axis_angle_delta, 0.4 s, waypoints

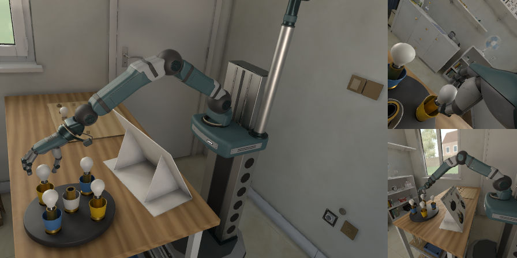R 810 50 165, 21 1 -98, 98 4 21, 59, tips 16 10 125, 21 84 126, 5 83 125. Base. Camera 877 967 796, -53 -73 -44, -84 52 14

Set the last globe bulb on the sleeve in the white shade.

position: -0.7 -2.1 3.4; rotation: -0.04 0.00 -1.00 1.5; gripper: 5.9; thumb: 0.0 0.0 0.0; index: 0.0 0.0 0.0; middle: 0.0 0.0 0.0
base: 0.0 0.0 0.0
